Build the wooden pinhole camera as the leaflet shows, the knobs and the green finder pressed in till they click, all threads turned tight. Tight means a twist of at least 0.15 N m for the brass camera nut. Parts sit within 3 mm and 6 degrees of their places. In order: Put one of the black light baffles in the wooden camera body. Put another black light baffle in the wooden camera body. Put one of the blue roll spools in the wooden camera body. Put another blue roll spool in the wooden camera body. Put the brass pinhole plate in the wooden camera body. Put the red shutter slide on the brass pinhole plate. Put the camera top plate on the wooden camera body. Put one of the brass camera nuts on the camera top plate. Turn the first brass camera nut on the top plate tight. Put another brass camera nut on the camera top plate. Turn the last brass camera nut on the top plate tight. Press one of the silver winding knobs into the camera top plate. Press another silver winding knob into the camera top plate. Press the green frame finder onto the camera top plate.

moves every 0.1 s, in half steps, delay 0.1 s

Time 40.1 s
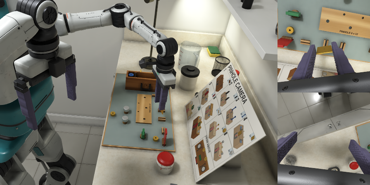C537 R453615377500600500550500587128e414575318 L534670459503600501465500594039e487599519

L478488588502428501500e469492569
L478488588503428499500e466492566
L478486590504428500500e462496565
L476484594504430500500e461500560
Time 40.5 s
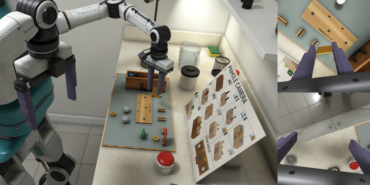C537 R453615377500600500550500587128e414575318 L529667478503600503422501563039e480597535

L475486598504432500500e458500559
L475488596503438499500
L482496574502456501500
L488504547502474501500
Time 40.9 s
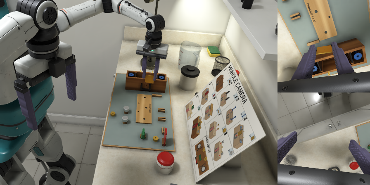C537 R453615377500600500550500587128e414575318 L523664499502600506401501517039e470597549

L494506521502488501500
hold
hold
L502500501
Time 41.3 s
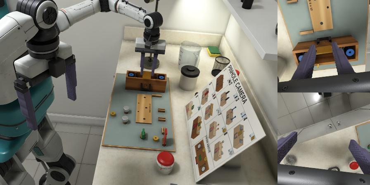C537 R453615377500600500550500587128e414575318 L522664505500600507400500504039e467598553

L502502501
L499512502
L499522504
L500528504
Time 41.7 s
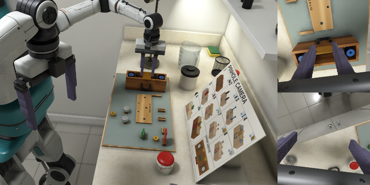C537 R453615377500600500550500587128e414575318 L522666506500600507400500505039e467599553

L501528503
L501522503
L501516503
L499514502
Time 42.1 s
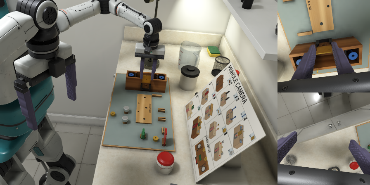C537 R453615377500600500550500587128e414575318 L522672506500600507400500505039e467601553

L499514502
hold
L500502500
L500500500
